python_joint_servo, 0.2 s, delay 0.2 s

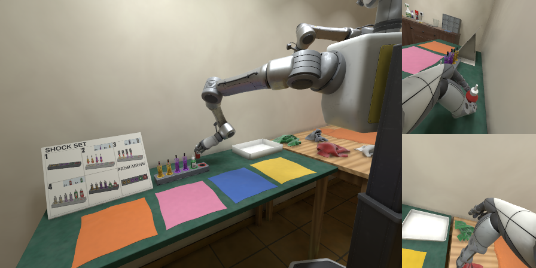R joints 106 41 -66 99 -104 94 -100, 561 31 498, 0 0 -100, 100 0 0, 104, tips 9 -10 133, 25 112 135, 7 113 135, -11 113 131. L joints 64 62 -100 76 -134 88 22, 577 606 88, 51 57 -64, 75 -66 0, 15, tips 15 -28 134, 17 -69 136, 7 -48 68, -11 -47 61. Torso joints 798. Base. Camera -537 626 482, 97 -4 -25, -6 -100 -6
right.servo_j([1.847, 0.708, -1.148, 1.723, -1.815, 1.645, -1.753])
right.gripper.move(0.104)
right.move_thumb(0.009, -0.010, 0.133)
right.move_index(0.025, 0.112, 0.135)
right.move_middle(0.007, 0.113, 0.135)
right.move_ring(-0.011, 0.113, 0.131)
left.servo_j([1.113, 1.081, -1.753, 1.321, -2.331, 1.541, 0.380])
left.gripper.move(0.015)
left.move_thumb(0.015, -0.028, 0.134)
left.move_index(0.017, -0.069, 0.136)
left.move_middle(0.007, -0.048, 0.068)
left.move_ring(-0.011, -0.047, 0.061)
torso.move(0.798)
base.move(0.000, 0.000, 0.000)

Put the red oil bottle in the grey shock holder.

left.servo_j([1.140, 1.130, -1.734, 1.404, -2.257, 1.658, 0.438])
left.gripper.move(0.000)
left.move_thumb(0.016, -0.040, 0.131)
left.move_index(0.018, -0.057, 0.132)
